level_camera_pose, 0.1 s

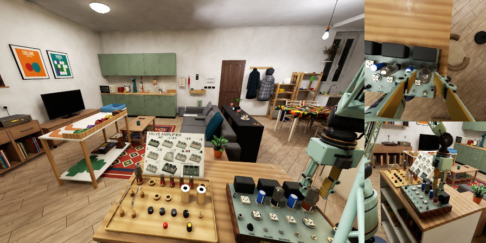R 582 485 433, 0 100 0, 98 0 -18, 61. Base. Head -17 20. Camera 1545, 0 34 94, 100 0 0
R646621358500600500598500482061 B500500500 E500500

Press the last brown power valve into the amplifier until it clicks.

R645609358500600500598500482061
